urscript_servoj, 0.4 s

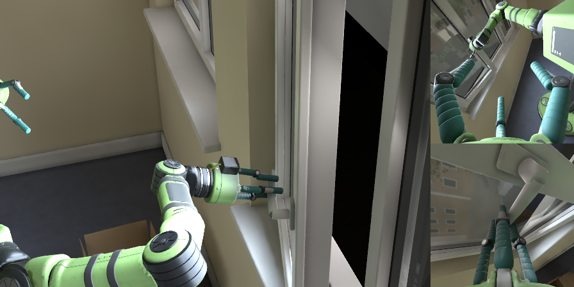R joints -31 114 34 120 -145 86 -43, 537 -478 1370, 65 -69 -31, -70 -40 -59, 28. L joints 64 32 -13 104 -52 89 -22, 381 78 1474, -24 -94 -22, -97 24 5, 102. Torso joints 917. Camera -531 -1016 2318, 69 44 -57, 51 -86 -5
servoj([-0.5479, 1.9905, 0.5948, 2.0980, -2.5278, 1.4961, -0.7497]) # right
rq_move(185) # right
servoj([1.1106, 0.5672, -0.2338, 1.8154, -0.8998, 1.5501, -0.3801]) # left
rq_move(0) # left
set_torso([0.917])

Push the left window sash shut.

servoj([-0.5004, 1.8732, 0.5243, 1.8621, -2.5896, 1.0927, -1.0329]) # right
rq_move(255) # right
servoj([1.1029, 0.5733, -0.2258, 1.8151, -0.8939, 1.5547, -0.3854]) # left
